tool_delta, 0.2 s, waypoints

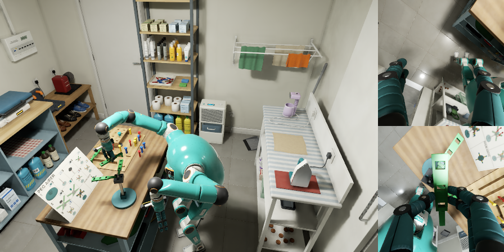R -504 1024 1099, 0 100 1, -73 0 69, 20, tips 0 -18 145, 12 19 146, -12 18 147. L -164 1071 722, 0 100 0, -35 0 94, 126, tips 0 75 145, 12 -74 147, -12 -74 147. Base. Camera 2201, -1 58 81, 100 2 0

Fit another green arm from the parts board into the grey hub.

R537430465500501437485t500513495i500488496m500488496 L499500500500500500500
